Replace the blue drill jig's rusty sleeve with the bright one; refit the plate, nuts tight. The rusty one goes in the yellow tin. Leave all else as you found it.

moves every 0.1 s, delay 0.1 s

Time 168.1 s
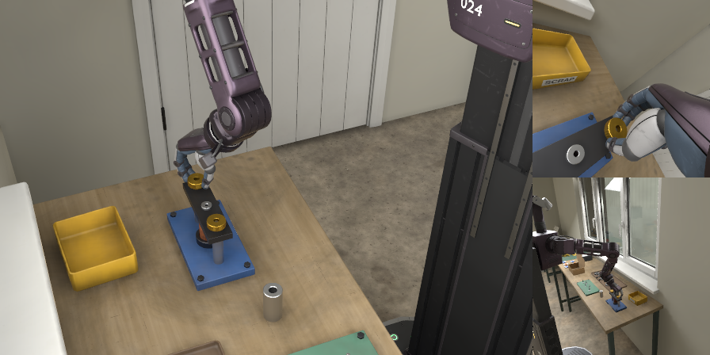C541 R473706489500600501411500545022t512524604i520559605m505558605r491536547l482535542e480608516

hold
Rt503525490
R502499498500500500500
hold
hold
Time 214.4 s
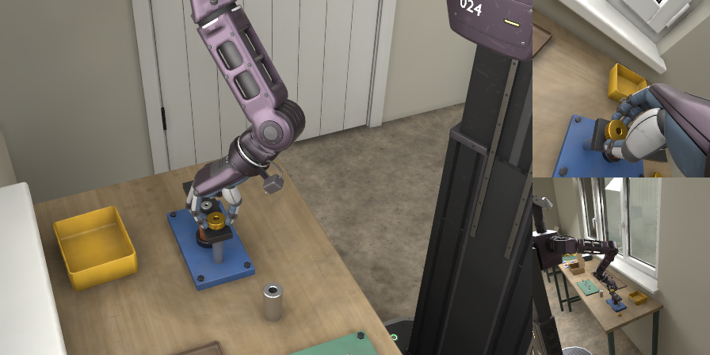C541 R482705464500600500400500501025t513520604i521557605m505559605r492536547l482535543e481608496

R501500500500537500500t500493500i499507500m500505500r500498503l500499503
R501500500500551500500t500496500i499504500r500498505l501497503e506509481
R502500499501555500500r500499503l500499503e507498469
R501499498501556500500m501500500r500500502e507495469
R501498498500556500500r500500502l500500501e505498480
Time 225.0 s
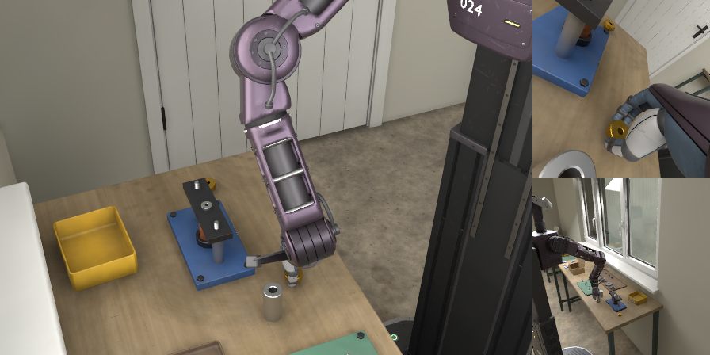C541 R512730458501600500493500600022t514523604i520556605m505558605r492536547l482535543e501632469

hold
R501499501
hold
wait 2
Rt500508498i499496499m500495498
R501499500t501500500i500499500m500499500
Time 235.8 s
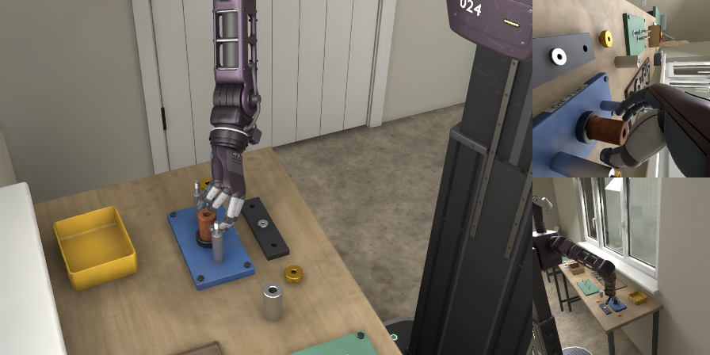C541 R478717477444577469549500413041t512512605i520566606m506566605r492534556l482533550e494624543

Rt500511500i500487499m500488500
Rt500504500m500497500
Rt501504499i500497499m500497499
Rt502516495i499493498m499493497r500500498l500500498
Rt503525491i498489496m499489495
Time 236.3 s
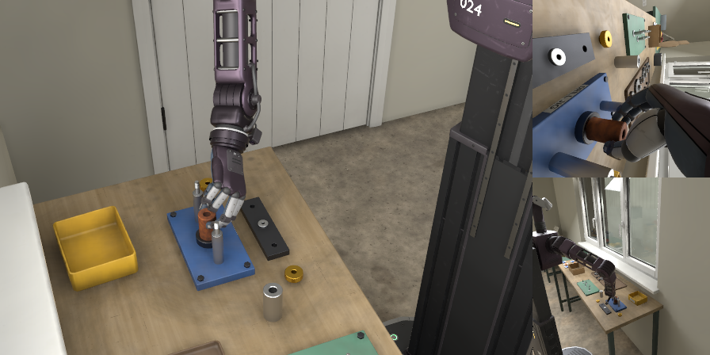C541 R478717477444577469549500413025t513520605i520557605m505557606r492534555l482533549e494624543

Rt503526490i498487496m499488494r500500497l501500498
R501496499t502526491i498486496m500486495l501500498
R501489499t502525491i498485496m500486495r500500498
R500479499500500501500r500500498l500500498
R501469499r500500498l500500498
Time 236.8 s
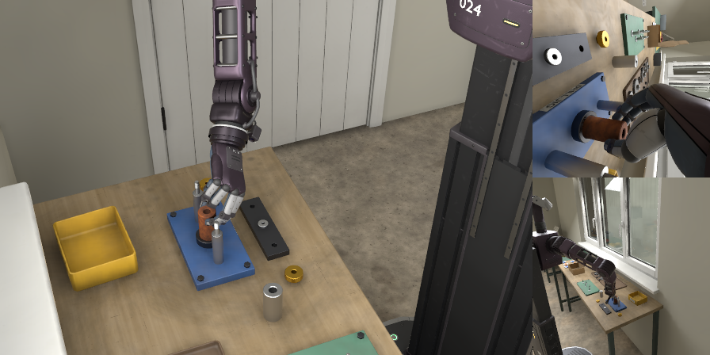C541 R477712477444577469549500413023t513521604i520556605m505557606r492533552l483533546e494621545

R498460499498504499500
R491454497496511497500r500500498l500501498
R477460494494519495500
R462475491493527494500
R452491489494531494500r500501499l500501499
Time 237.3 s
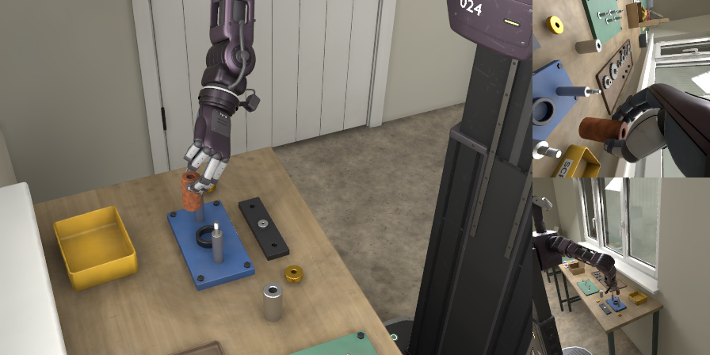C541 R468694476442578478524491403023t513521604i520556606m505557605r492533549l482534544e494611551

R446500489497532496500
R447505489500531498500
R449508489503531499500t501526490r500501499
R454514489507529501500
R461524490511526503500
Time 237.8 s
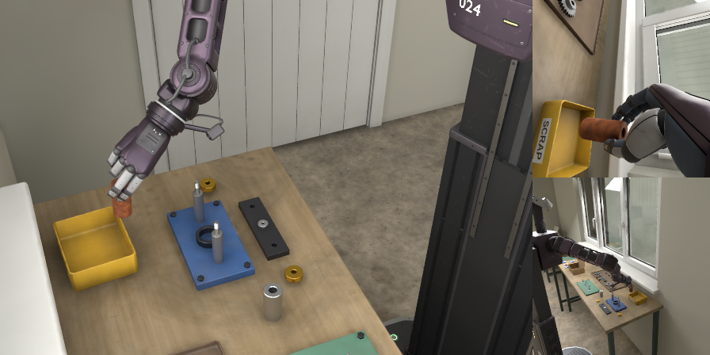C541 R440698472442580512469492405023t513521604i520556606m505557605r492535548l482535543e487618535

R474523492511518503500e493518455
R489512496507509502500t501526491r499501499e497508474
Re499502491
hold
hold
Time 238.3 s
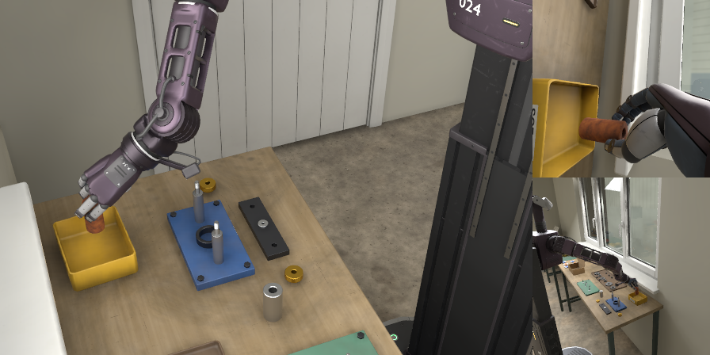C541 R433704470443577530454501411023t512521604i520556606m505557606r491536547l482535543e486622523

hold
R501515500
R501530501
R501531502
R501523501
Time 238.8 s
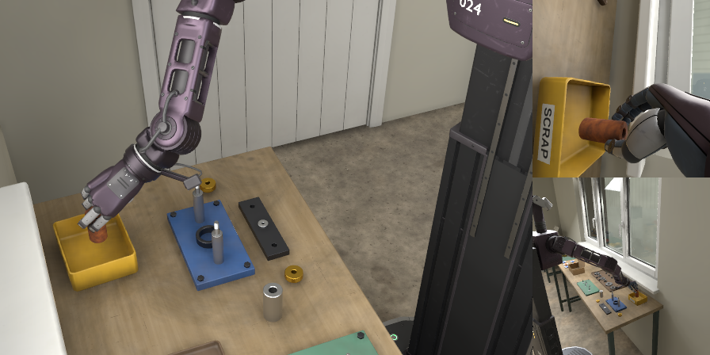C541 R433712471443577530454501411023t512521604i520556606m505557606r491536547l482535543e487627520

R501517500
R502512500
R502506500
hold
hold
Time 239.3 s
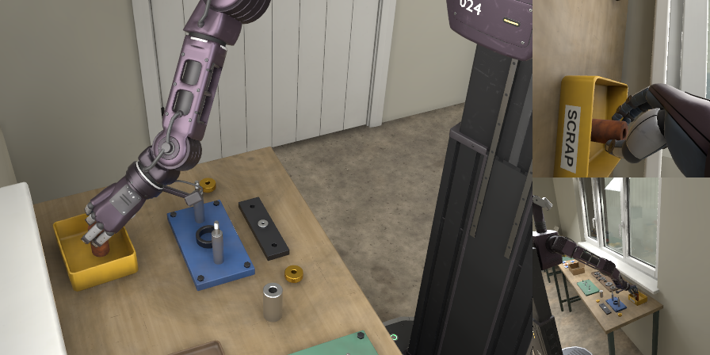C541 R432719471443576530454500411023t511521604i520556605m505557606r491536547l482535543e490634516

Rt502520494i499490497m500490496
R501499500t501507499i499497499m500496499
R501498500t500499500i500501500m500501500
R501496499t500497500i500504500m500503500
R501487499t500496500i500505500m500505500
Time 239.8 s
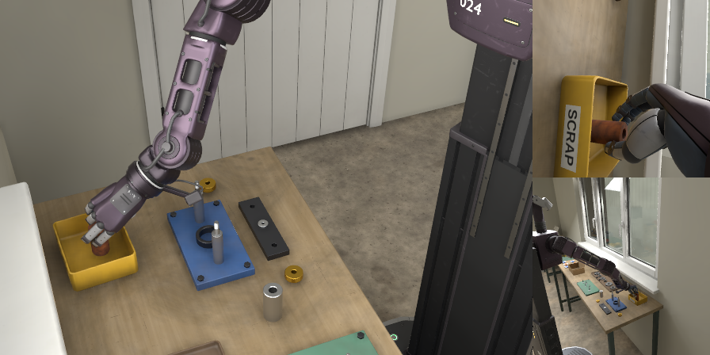C541 R432719471443576530454500411027t511518605i520557606m505559606r491536547l482535543e490633516

R503476500499498501500t501489499i500512499m500512499r500500503l500500502e491481513
R507463499498493502500t502490500i500510500m500509500r500499503l500499503
R514455498498488503500t501494500i500506500r500500504l501497504
R525457495498485502500t501500500m500501500r500499504l500499504
R535466491498484501500r500500503
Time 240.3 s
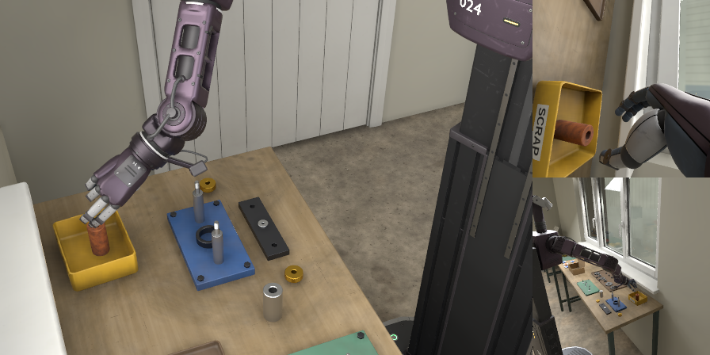C541 R438701470437575519468497405048t512508604i520568605m505569606r491535552l482533547e486620529

R544480487499483500500l500500502
R549491485500484498500r500500502
R552497485500484497500l501500501
R552500485500484498500e501500503
R553500485500484498500r500499501e500501500
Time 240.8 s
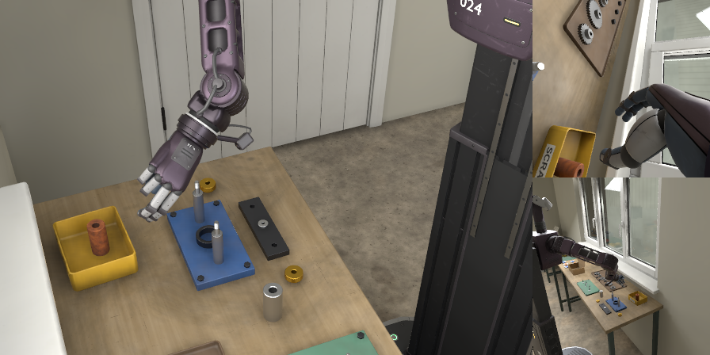C541 R463696462436577499497496400046t513509604i520568605m505569605r491535555l482533549e488617536

R552500485499484498500e501504499
R552500485499484498500e501506498
R551500485499484498500
R551499485499484498500
R551500485499484499500
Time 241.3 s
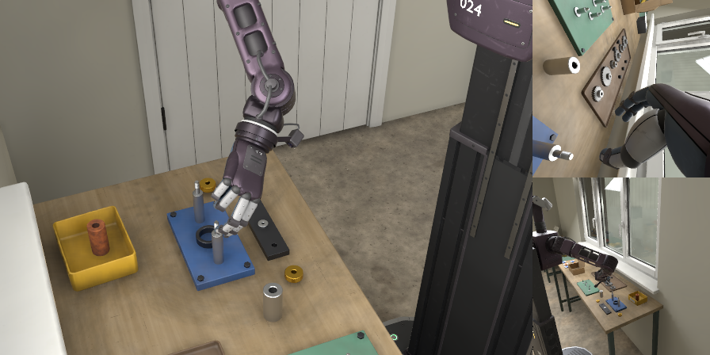C541 R488695455441579482522495403046t513509604i520568605m505569605r491534555l482533550e488620534

R551504485499483499500
R548509486500483500500e501514483
R541523488502483504500e503519477
R531534490503485507500e506524475
R518526494503491505500
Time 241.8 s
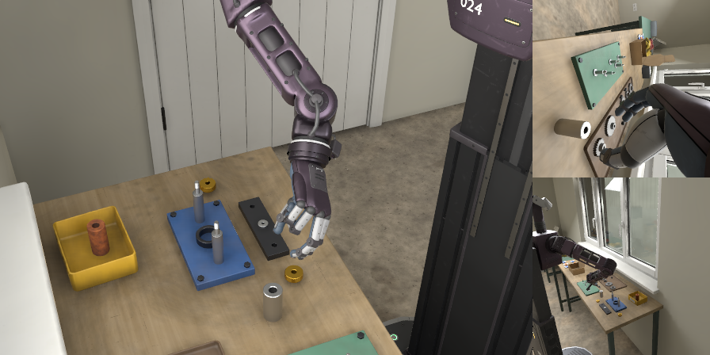C541 R512702447447577466551497414046t513509604i520568605m505569605r491534555l482533550e489628526

hold
R501500500
hold
R499502499
R491514493
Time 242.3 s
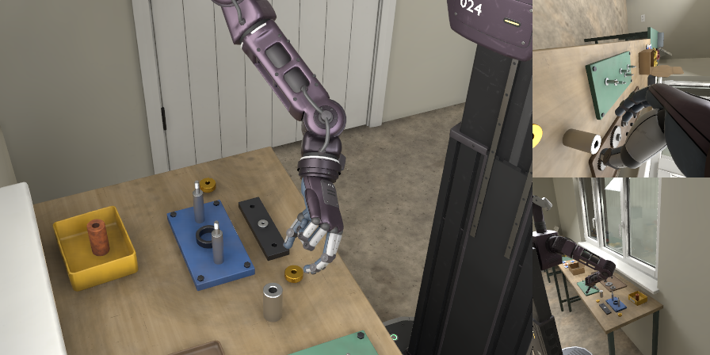C541 R514707447446576465555500417046t513509604i520568605m505569605r491534555l482533550e490632522

R483525488
R482527489
R485521491
R490516493
R493512493
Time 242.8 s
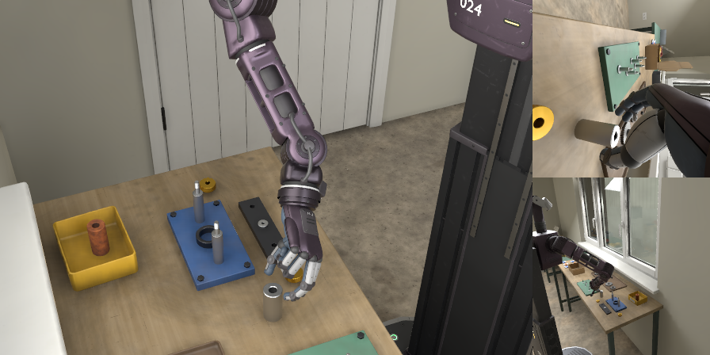C541 R507718442446576465555500417046t513509604i520568605m505569605r491534555l482533550e493637518

R496507496
hold
hold
hold
Rt500512500i500488500m500488500
hold
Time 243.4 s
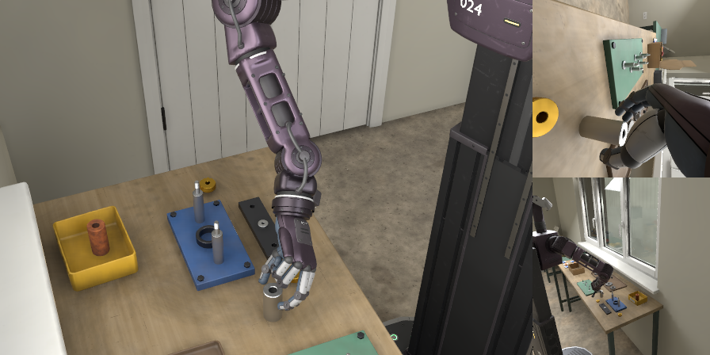C541 R505720441446576465555500417041t513512604i520566606m505566606r491534555l482533550e494639517

Rt500511500i500487500m500487500
Rt500509500i500494500m500499500
Rt500502499i499498499m500497498
Rt501513496i498494497m500493496r500500498l500500499
Rt502522492i498489496m499487495l500500498
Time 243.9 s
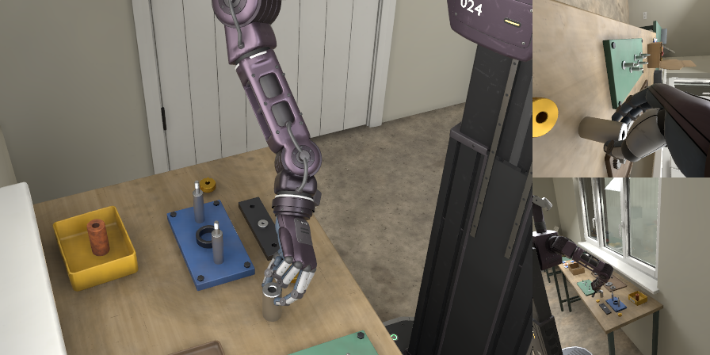C541 R505720441446576465555500417025t513520604i520556605m506558605r491534555l482533549e494639517

Rt503525491i498487496m499487495r500500497
R501494500t503525491m499486495l501500498
R501485500i499487496r500500498l501501498
R499472501498499499500t501524491i499486496r500500498e489482509
R498459504493499498500m500487495r500500498l500500498e489477520
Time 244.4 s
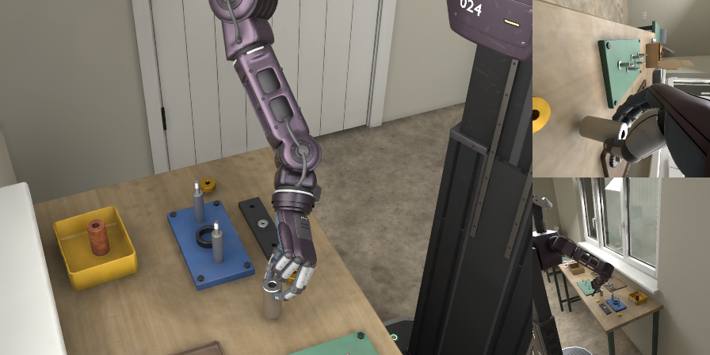C541 R505717441446577464555500417022t514522604i520556605m505557605r492534552l482534546e493637517

R496452508490499498500
R494450512490500499500i498488496r500500498l500500498
R488457519491503500500
R482470528494505500500
R476484536497507501500t500524491r500501499l500501499
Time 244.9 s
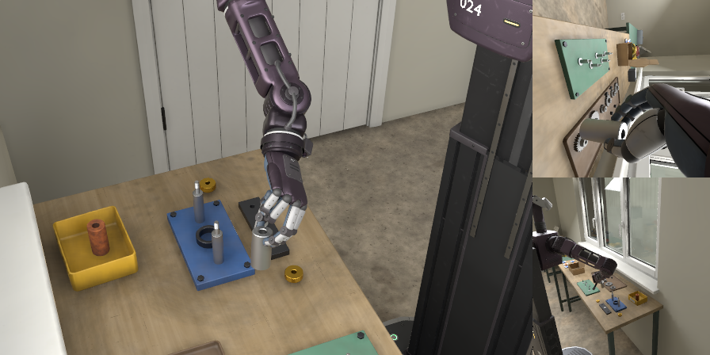C541 R499693449447571454553485416022t514522604i521555605m505557605r492533549l482534544e490622537

R473493540499508502500
R472499541501508503500e508481525
R472502541502508504500
R474511536503506503500r500501499
R480526529505502503500
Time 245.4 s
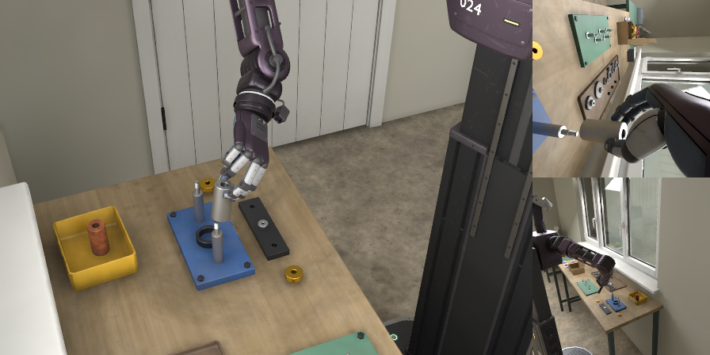C541 R484693471438569463542489410022t513522604i521555605m505557606r492535548l482535543e494613551

R486539521507497503500
R491547513508493503500
R495538507507493502500
R499519503
hold
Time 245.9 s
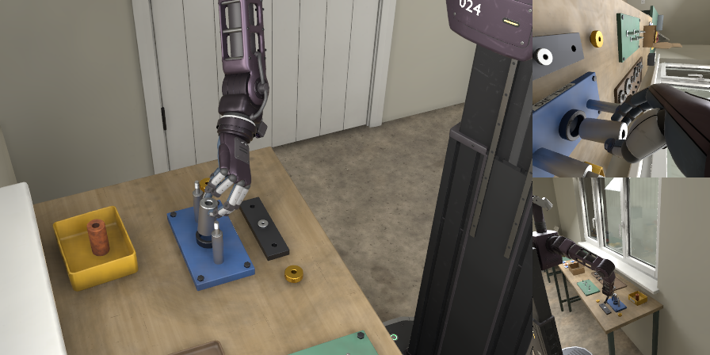C541 R479711478439571465549500413022t513522604i521555605m505557606r492535548l482535543e494621546

hold
hold
hold
hold
R500498498
hold
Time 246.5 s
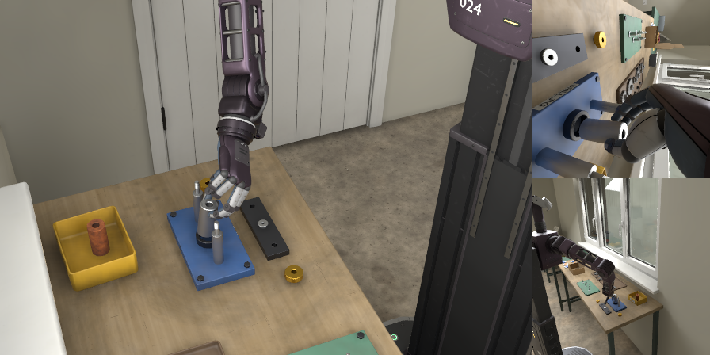C541 R479711478439571465549500413022t513522604i521555605m505557606r492535548l482535543e494621546

hold
hold
R503501500
R505503501500500501500
R505504501
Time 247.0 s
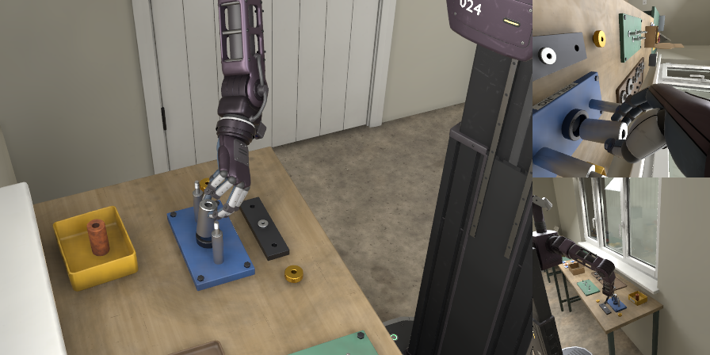C541 R479712478438571465549500413022t513522604i521555605m505557606r492535548l482535543e495622546

R503503501
R503501501
R504500500
R504501500
R503501499501500499500
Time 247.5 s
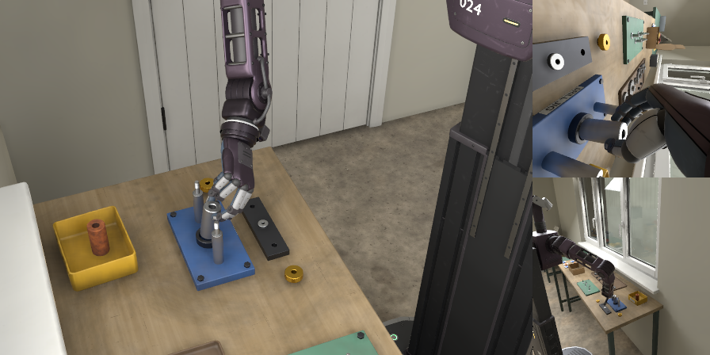C541 R480713478438570465549500413022t513522604i521555605m505557606r492535547l482535543e495623545

R500501499502500497500
R498500498502500496500
hold
hold
hold
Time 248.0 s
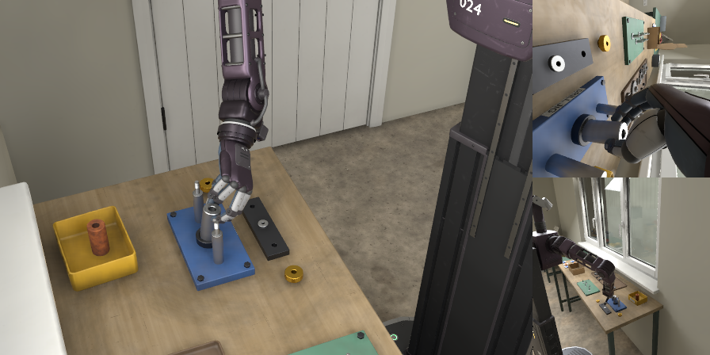C541 R480714478441574467549500413022t513522604i521555605m505557606r492535547l482535543e494623545

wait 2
R502499500
R502500499
hold
R502499499
hold
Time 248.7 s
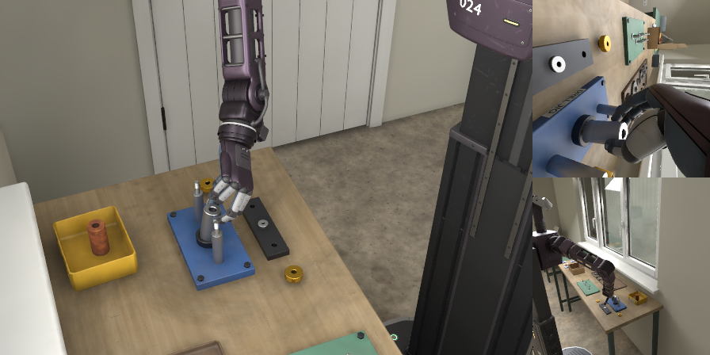C541 R480714478441574467549500413022t513522604i521554605m505557606r492535547l482535543e494623545

Ri497489497m500485494r500501499
R500499499501500497500
R498500498502500494500
R496500497503500493500
R496501497503500492500
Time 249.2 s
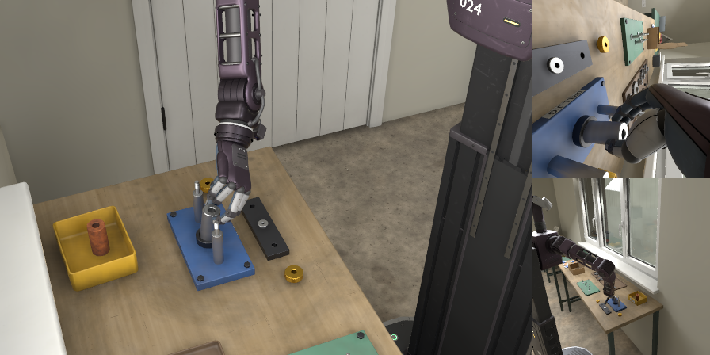C541 R479715478446578469549499413022t513522604i520555605m506558606r492536547l482535543e493622544

R497502498503500494500
R498502499502500497500
R500501499
hold
hold
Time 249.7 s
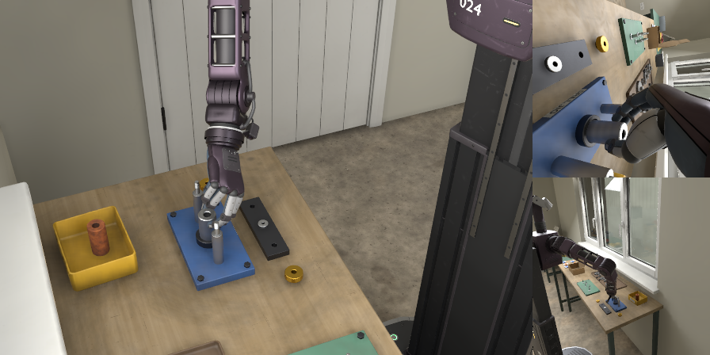C541 R478716477451582471549498413022t513522604i520555605m506557606r492536547l482535543e492622542

Rt501512497i499494498m499492497
Rt500499500i500499500m500499500
R501498499t500498500i500502500m500502500
R502495500t500497500i500504500m501504500
R508484504t500492500i500512500m500510500r500500501l500500501
R514472507t500490500i500513500m500510499r500497503l500499503
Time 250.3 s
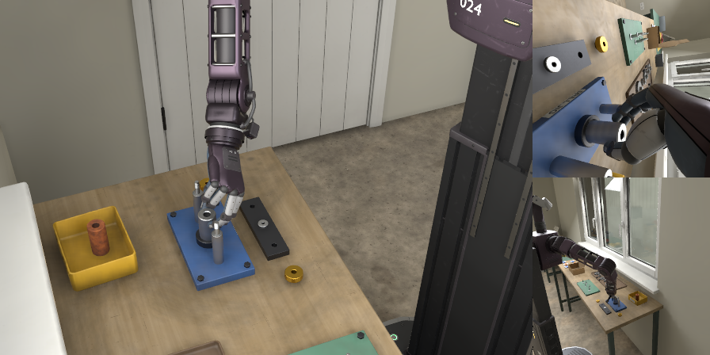C541 R478715478451582471549498413029t513518604i520558605m507561606r492536547l482535543e493620544

R517466509t500493500i500508500m499506499r500498505
R518466508500499500500r500499503l501499504
R520469508502495500500r500500502l500500503
R520474506505490499500r500500502
R518485505508486499500t500501500
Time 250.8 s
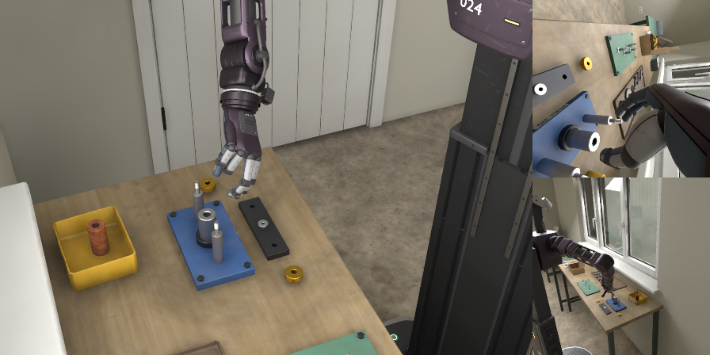C541 R487698483452583471553500415046t512509604i520568605m506569605r492534552l482534548e496607555

R517496503509484498500r500500502l500500501e503497504
R516500501508482498500
R516502502508480497500r500500502l501499502
R515508501511474497500l501499501
R514516501515468496500
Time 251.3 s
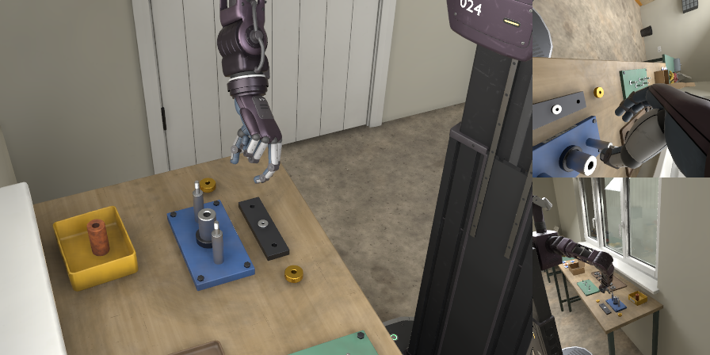C541 R496697486465589470578509438045t513510604i520568605m506569605r492534555l482533550e496608555

R508519500516464496500
R504519500516464495500
R502519499517464494500
R501520498518465494500
R501519498518466494500e487522448
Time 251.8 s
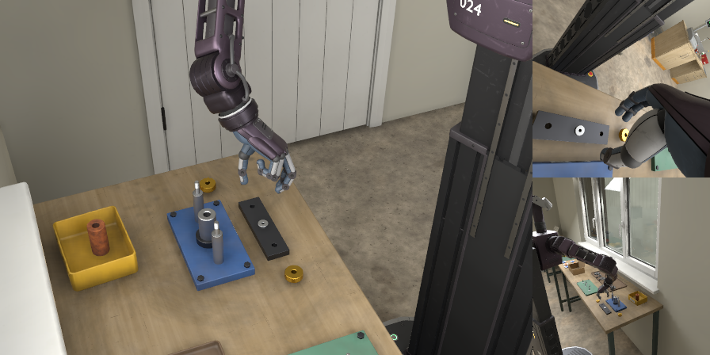C541 R500707486490598483599510501045t513510604i520568605m506569605r492534555l482533550e490621538

R501517498517469494500e490518447
R500510498511480497500e494510465
hold
R501500501501499500500
hold
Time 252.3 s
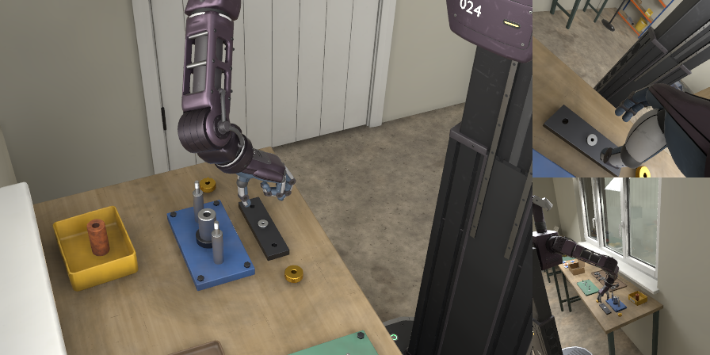C541 R500713486500600500593500538045t513510604i520568605m506569605r492534555l482533550e487626523

hold
R501500499
hold
R501501500
hold
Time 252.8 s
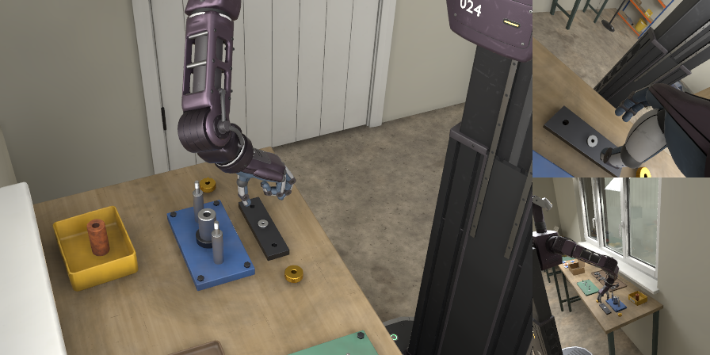C541 R500713486501600500593500538045t513510604i520568605m506569605r492534555l482533550e487626523

hold
hold
R501516500t500495500i500505500m500505500
R500532500500499500500
R501534500
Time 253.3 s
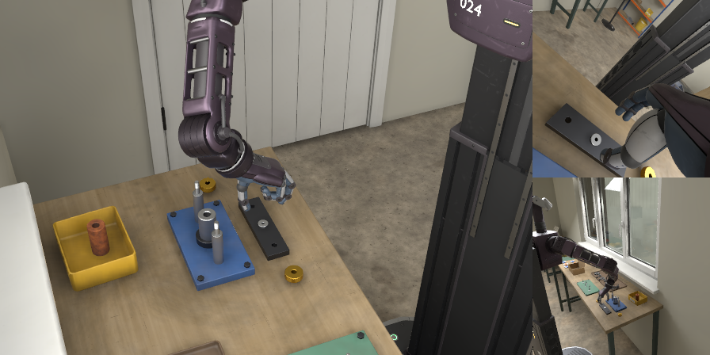C541 R500718487501600500593499538050t512508604i520571605m506571605r492534555l482533550e488628522

R501527500500499501500
R501520500
R501514500
R501507500
hold
